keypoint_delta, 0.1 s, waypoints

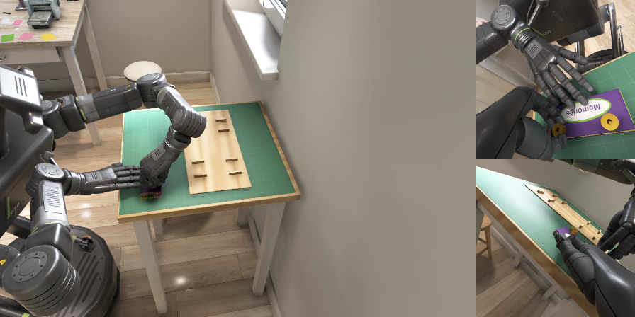R -334 804 655, 14 97 22, 82 -23 52, 30, tips 55 104 75, 27 143 97, 4 153 102, -18 145 98, -40 123 85. L -196 751 656, 0 100 -1, 88 0 48, 12, tips 15 -33 124, 23 -59 125, 7 -60 125, -10 -43 56, -22 -41 51. Base. Camera 1563, 4 70 71, 100 -6 0

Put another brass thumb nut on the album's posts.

R504508502498498501475509486t500500500i500500500m499487512r499491509l500500500 L500502500493500486507500516t503478492i498512496m499511495r500500500l500500500 B500500500
